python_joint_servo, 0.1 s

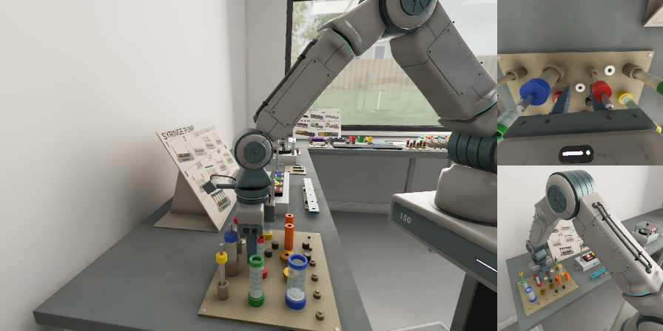R joints 0 42 -2 98 2 40 13, 594 -12 28, -1 0 -100, -27 -96 1, 36. Torso joints 491. Camera 679 421 338, -17 -95 -26, -98 18 -1
arm.servo_j([0.000, 0.738, -0.030, 1.711, 0.026, 0.704, 0.231])
arm.gripper.move(0.036)
torso.move(0.491)

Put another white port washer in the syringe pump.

arm.servo_j([0.005, 0.751, -0.026, 1.712, 0.030, 0.690, 0.227])
